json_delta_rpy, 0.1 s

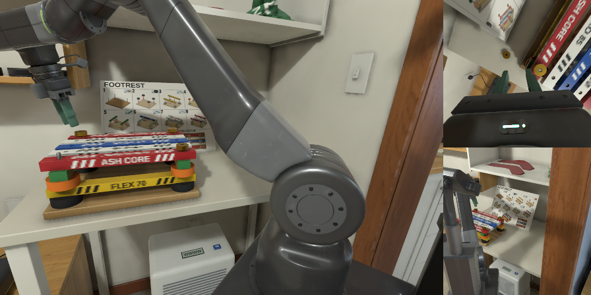R 712 77 156, -1 -22 -97, -100 2 1, 37. Base. Camera 12 324 286, 54 -79 -30, -82 -58 4

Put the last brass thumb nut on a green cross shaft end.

{"arm": {"position": {"x": 8.6, "y": -0.5, "z": -13.1}, "rotation": {"roll": -3.0, "pitch": -0.2, "yaw": -1.2}}}
